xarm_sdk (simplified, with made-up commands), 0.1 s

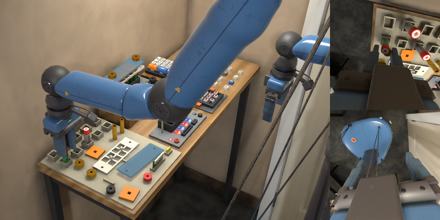R 151 -216 98, 0 0 -100, 0 -100 0, 94. L 551 277 71, 0 0 -100, 7 -100 0, 29. Base. Camera -169 864 876, 45 -67 -60, -82 -58 3
right.set_servo_cartesian([150.6, -216.3, 98.4, -180.0, 0.0, -0.1])
right.set_gripper_position(850)
left.set_servo_cartesian([550.7, 277.2, 71.2, -180.0, 0.0, 4.0])
left.set_gripper_position(263)
base.move(0.0, 0.0, 0.0)

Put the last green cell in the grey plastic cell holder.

left.set_servo_cartesian([550.9, 277.3, 71.3, -180.0, -0.1, 4.0])
left.set_gripper_position(119)
